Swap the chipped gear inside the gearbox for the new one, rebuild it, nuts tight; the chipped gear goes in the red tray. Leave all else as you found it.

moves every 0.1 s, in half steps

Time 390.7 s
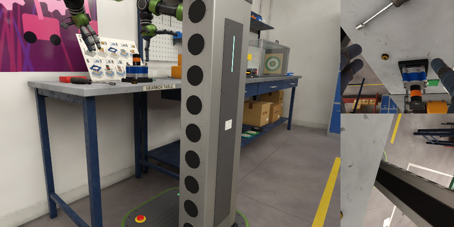C512 R490474546563576485574436483126t500398628i512600630m488602629e545432514 L413478499532593519449500586096t500557645i512444647m488444647e478431428

R503502574500400500500
R489502601500358500500
R468500605502346501500
R443500598502342501500
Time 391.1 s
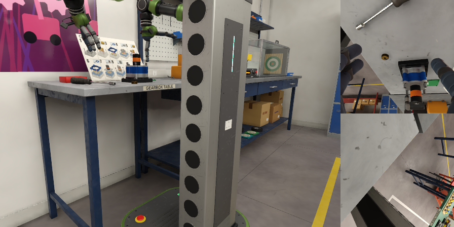C512 R489475560559576525570436530126t500398628i512600630m488602629e545432514 L413478499532593519449500586096t500557645i512444647m488444647e478431428

R422500583502340501500
R402500566500338500500
R391500542500338500500
R385498517500340500500
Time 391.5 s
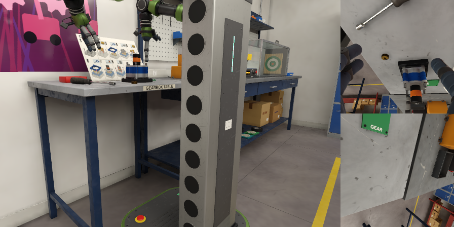C512 R474475574518577562520436574126t500398628i512600630m488602629e544432514 L413478499532593519449500586096t500557645i512444647m488444647e478431428

R386498489500340503500
R390498465500340503500
R400500439499340502500
R415500418500340500500
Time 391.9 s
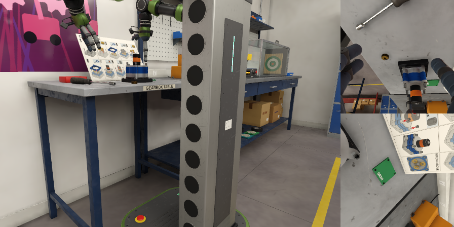C512 R454475570463577552455436562126t500398628i512600630m488602629e544432514 L413478499532593519449500586096t500557645i512444647m488444647e478431428

R434498400500338500500
R458500388500338500500
R486498382499338502500
R511498382499340502500
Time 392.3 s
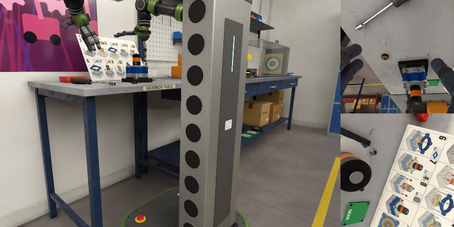C512 R444475552436577503423436503126t500398628i512600630m488602629e544432514 L413478499532593519449500586096t500557645i512444647m488444647e478431428

R538498387499340502500
R560498397500340500500
R582500412500340500500
R599500433500340500500
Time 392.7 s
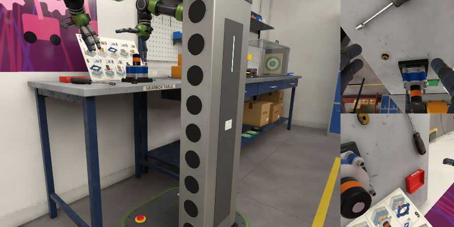C512 R452475534457577452449436442126t500398628i512600630m488602629e545432514 L413478499532593519449500586096t500557645i512444647m488444647e478431428

R611500455500340500500
R619500481500340500500
R619500507501340498500
R616500533501338498500
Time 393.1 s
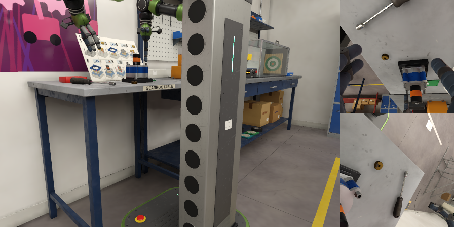C512 R471475528510577437513436424126t500398628i512600630m488602629e545432514 L413478499532593519449500586096t500557645i512444647m488444647e478431428

R600502553501346498500
R570512547501388498500
R533522526500446500500
R488522486500526500500
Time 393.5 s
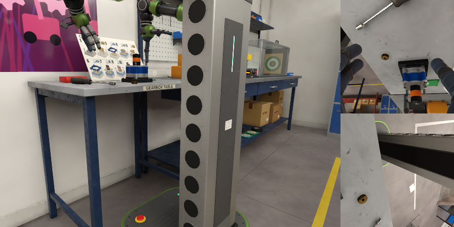C512 R485476536548577458558436450126t500398628i512600630m488602629e546432513 L413478499532593519449500586096t500557645i512444647m488444647e478431428

R448516456498592499500
R417514447497636498500t500497498
R394510460492654497500t500497498
R383512484492660497500t500497497
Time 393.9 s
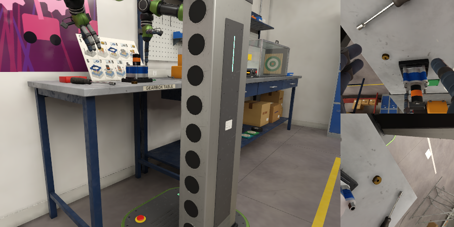C512 R474477529515579441522439424126t500398628i512600630m488602629e547432513 L414478499532593519449500586096t500557645i512444647m488444647e478431428

R380512510491662498500
R386510538490662500500t500497497
R399510561490662503500
R416508581491662505500
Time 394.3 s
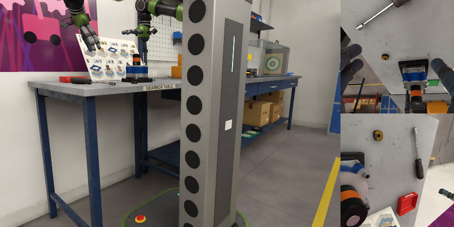C512 R454477532463579451454439435126t500396626i512600630m488602629e545432514 L413478499532593519449500586096t500557645i512444647m488444647e478431428

R436508597492662507500
R462510613492664507500
R489510618494664508500
R514510618497664508500t500501500
